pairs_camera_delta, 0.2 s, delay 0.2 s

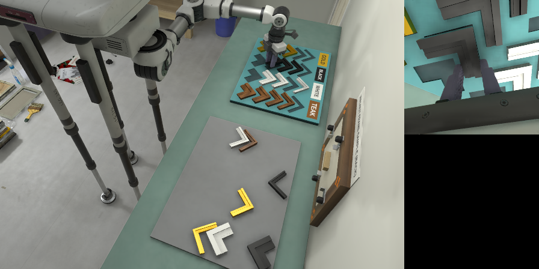R 316 -336 1348, 0 62 79, 40 72 -56, 28. Base. Camera 896, 0 -62 -79

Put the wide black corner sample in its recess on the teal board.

position x=+0 y=+7 z=+9 rotation rx=+0.0 ry=-0.3 rz=-0.4 grip=-10
